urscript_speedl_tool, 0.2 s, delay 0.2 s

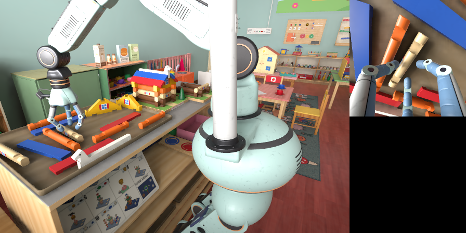R -397 329 674, 0 100 0, 59 0 80, 43, tips 0 -29 147, 26 15 147, -26 15 147. Base. Camera 1197, 0 40 92, 100 -1 0

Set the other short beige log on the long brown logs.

speedl(in_tool([0.001, 0.000, 0.038, 0.00, 0.00, 0.00]), a=5)
rq_move(178)
set_thumb([0.000, 0.000, 0.000])
set_index([0.000, 0.000, 0.000])
set_middle([0.000, 0.000, 0.000])
set_base([0.000, 0.000, 0.00])
